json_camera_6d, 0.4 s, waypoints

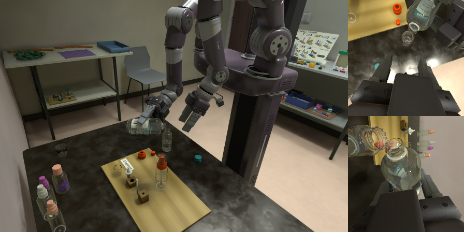R -117 42 836, -53 72 -45, -19 -62 -76, 62. L 41 28 823, -49 79 36, -16 -48 86, 62. Base. Camera 537, 4 -88 -48
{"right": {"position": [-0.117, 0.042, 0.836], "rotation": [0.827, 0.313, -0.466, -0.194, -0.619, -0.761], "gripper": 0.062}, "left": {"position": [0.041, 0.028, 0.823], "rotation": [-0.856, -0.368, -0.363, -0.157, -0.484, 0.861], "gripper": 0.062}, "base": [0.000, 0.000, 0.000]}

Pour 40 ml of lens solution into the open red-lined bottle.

{"right": {"position": [-0.116, 0.040, 0.835], "rotation": [0.826, 0.331, -0.456, -0.171, -0.624, -0.763], "gripper": 0.055}, "left": {"position": [0.041, 0.028, 0.823], "rotation": [-0.855, -0.368, -0.364, -0.157, -0.485, 0.860], "gripper": 0.062}, "base": [0.000, 0.000, 0.000]}
